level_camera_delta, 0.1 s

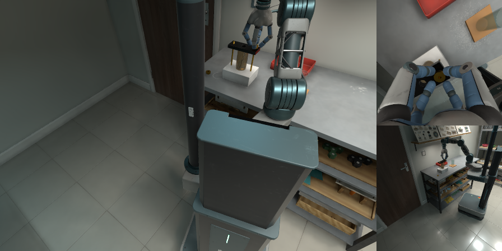R 303 488 996, 0 100 0, -42 0 -91, 33, tips 0 -26 156, 26 0 156, 0 26 156, -26 0 156. Base. Camera 1564, -4 73 69, 100 5 0

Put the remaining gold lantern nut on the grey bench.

R501497500500557500505t500498501i502500501m500502501r498500500 B500500500
